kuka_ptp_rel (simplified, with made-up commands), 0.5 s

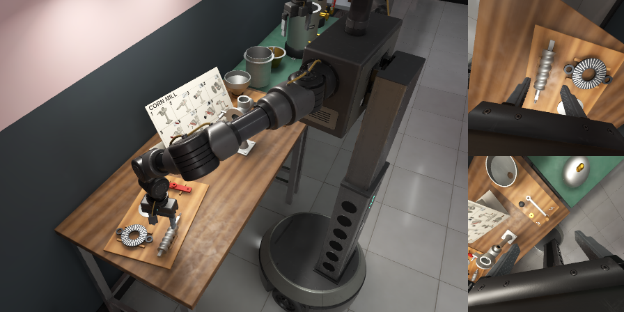R joints 138 45 -119 132 -73 28 -163, 399 -299 443, 0 0 -100, -42 -91 0, 110. L joints 87 78 -125 88 -52 1 32, 358 624 110, 0 0 -100, 93 37 -1, 60. Torso joints 857. Base. Camera -285 1085 1155, 43 -58 -69, -81 -59 -1

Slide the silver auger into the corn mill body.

R: PTP_REL {A1 0.04, A2 -0.06, A3 0.06, A4 0.09, A5 0.03, A6 0.04, A7 0.16}
L: PTP_REL {A1 -1.87, A2 0.57, A3 -0.63, A4 -1.14, A5 2.72, A6 0.40, A7 -3.03}
